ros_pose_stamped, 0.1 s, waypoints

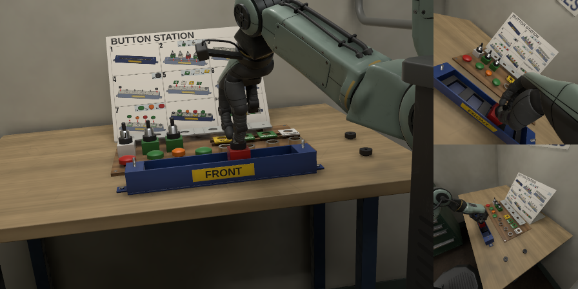R 481 134 86, 2 0 -100, 100 1 2, 11, tips 20 43 148, 31 72 149, 7 74 149, -13 52 67. Base. Camera -371 326 331, 94 -16 -29, -19 -98 -7
pose: {position: {x: 0.4806, y: 0.1344, z: 0.0863}, orientation: {x: 0.703, y: 0.711, z: 0.008, w: 0.006}}
gripper: {position: 0.0113}
thumb: {thumb_x: 0.0198, thumb_y: 0.0426, thumb_z: 0.1481}
index: {index_x: 0.0314, index_y: 0.0725, index_z: 0.1491}
middle: {middle_x: 0.0074, middle_y: 0.0736, middle_z: 0.1492}
ring: {ring_x: -0.0133, ring_y: 0.0519, ring_z: 0.0670}
base: {forward: 0.0000, left: 0.0000, turn_left: 0.000}

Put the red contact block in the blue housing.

pose: {position: {x: 0.4808, y: 0.1347, z: 0.0783}, orientation: {x: 0.704, y: 0.710, z: 0.009, w: 0.006}}
gripper: {position: 0.0005}
thumb: {thumb_x: 0.0210, thumb_y: 0.0601, thumb_z: 0.1421}
index: {index_x: 0.0298, index_y: 0.0646, index_z: 0.1464}
middle: {middle_x: 0.0072, middle_y: 0.0648, middle_z: 0.1454}
base: {forward: -0.0002, left: 0.0000, turn_left: 0.000}
